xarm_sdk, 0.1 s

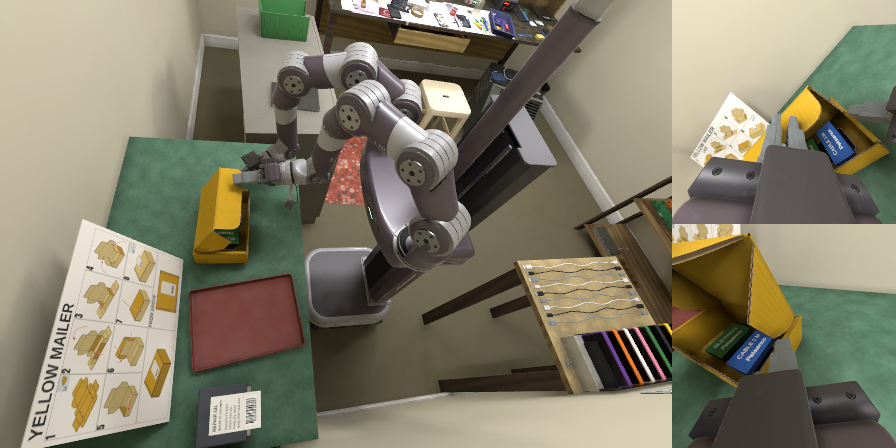R 534 -156 85, 82 46 -33, 50 -86 5, 0. L 499 -73 221, 96 -3 -28, -26 -48 -84, 11. Base. Camera 439 466 946, -24 -46 -85, -97 12 21
right.set_servo_cartesian([533.9, -156.0, 85.2, 172.1, -70.3, 37.5])
right.set_gripper_position(0)
left.set_servo_cartesian([499.4, -73.0, 221.2, -108.5, -27.9, -82.8])
left.set_gripper_position(100)
base.move(0.0, 0.0, 0.0)

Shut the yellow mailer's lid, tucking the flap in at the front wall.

right.set_servo_cartesian([534.5, -155.4, 97.1, 172.2, -70.3, 37.6])
right.set_gripper_position(2)
left.set_servo_cartesian([499.5, -73.8, 220.9, -108.7, -28.0, -82.8])
left.set_gripper_position(104)
base.move(0.0, 0.1, 0.0)
